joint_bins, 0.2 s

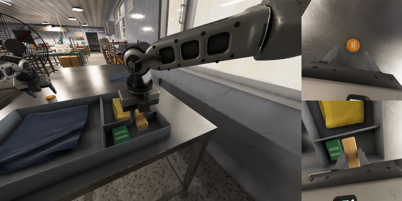R joints 126 -2 -108 87 -61 68 47, 400 106 90, 17 12 -98, 57 -82 0, 33. L joints 110 65 -111 44 -96 63 25, 528 692 77, 40 39 -83, 70 -71 1, 75. Torso joints 228. Base. Head 10 30. Camera 129 16 326, 85 15 -50, 17 -98 0

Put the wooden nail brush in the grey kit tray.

127 127 127 128 127 126 129 66 128 128 128 128 128 128 128 173 128 128 128 128 128 128
